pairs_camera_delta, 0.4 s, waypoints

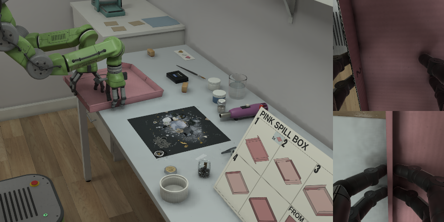R -214 -31 1913, -1 88 47, -48 -42 77, 5, tips 18 -7 145, 18 14 144, -18 13 144, -18 -8 145. L -360 -95 2019, -9 90 43, 90 -11 41, 86, tips 18 49 147, 18 -54 147, -18 -52 147, -18 70 146. Base. Camera 1651, 1 -88 -48

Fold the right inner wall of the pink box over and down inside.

R: position x=+0 y=+0 z=+1 rotation rx=+0.1 ry=+0.0 rz=+0.1 grip=+21 thumb thumb_x=+0 thumb_y=-15 thumb_z=+1 index index_x=+0 index_y=+11 index_z=+2 middle middle_x=+0 middle_y=+11 middle_z=+2 ring ring_x=+0 ring_y=-15 ring_z=+1 | L: position x=-4 y=+9 z=+4 rotation rx=-0.8 ry=-1.3 rz=+2.5 grip=-14 thumb thumb_x=+0 thumb_y=-3 thumb_z=+0 index index_x=+0 index_y=+11 index_z=+1 middle middle_x=+0 middle_y=+10 middle_z=+0 ring ring_x=+0 ring_y=-18 ring_z=+4 | base forward=+0 left=+0 turn_left=+0.0
